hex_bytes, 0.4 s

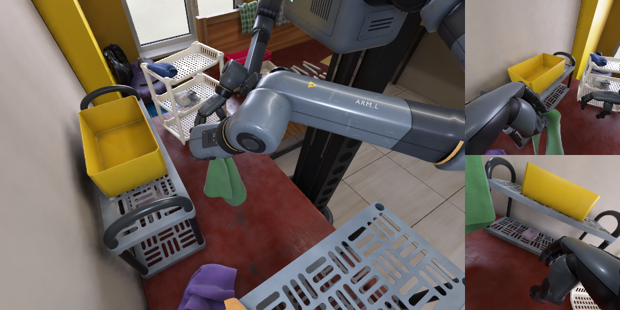R -89 578 624, 3 96 -26, -91 -8 -41, 50, tips 17 14 123, 27 80 125, 6 80 124, -16 80 121. L -52 381 370, 10 84 53, 100 -9 -5, 1, tips 16 -41 122, 25 -58 125, 6 -59 124, -13 -53 121. Base. Camera 743, -2 75 66, 100 3 0

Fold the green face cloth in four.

8008008008008008007BE800800800800800800800800800800800800800800800800800800FFF800800800800800800800800800800800800800800800
